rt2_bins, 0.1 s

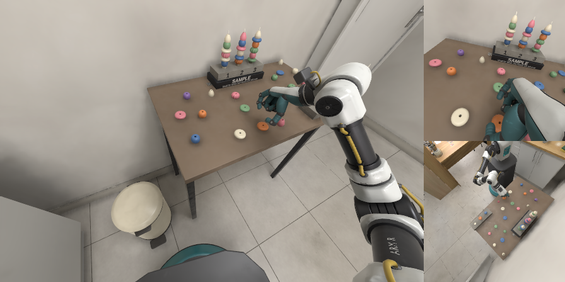R 534 -298 68, 0 40 -92, 100 -1 0, 31, tips 16 15 107, 16 79 108, 6 43 74, -10 40 66, -21 39 60. Base. Head -14 37. Camera 206 -26 409, 59 -19 -79, -24 -97 6

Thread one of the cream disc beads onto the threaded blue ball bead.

0 126 135 124 129 127 131 174 128 128 128 128 128 128 128 128 128 128 128 128 128 128 128 128 128 128 128 128
